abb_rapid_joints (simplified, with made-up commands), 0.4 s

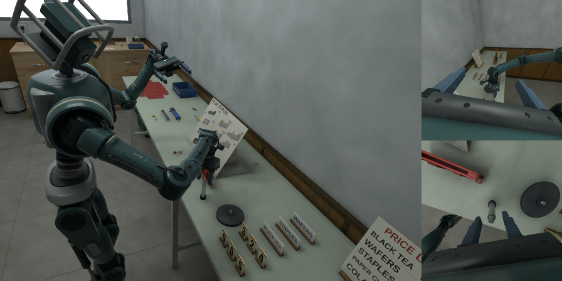R joints 59 34 -68 89 65 -92 16, 489 -162 931, 0 2 -100, 56 -83 -1, 45. L joints 47 32 -9 113 -78 76 -36, 443 97 1312, 19 -96 -18, -96 -15 -25, 110. Torso joints 494. Base. Camera 90 -999 1658, 38 78 -50, 91 -40 7
T_ROB_R: MoveAbsJ [58.6,33.5,-68.2,89.3,64.8,-91.7,16.1], v10, fine, tool0;
T_ROB_R: g_MoveTo 45.2;
T_ROB_L: MoveAbsJ [47.2,31.6,-9.2,113.4,-78.4,75.6,-35.7], v10, fine, tool0;
T_ROB_L: g_MoveTo 110.0;
Set_torso [493.5];
Set_base [0.0,0.0,0.0];

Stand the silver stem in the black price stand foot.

T_ROB_R: MoveAbsJ [55.3,32.3,-69.6,85.3,61.9,-86.9,14.1], v150, fine, tool0;
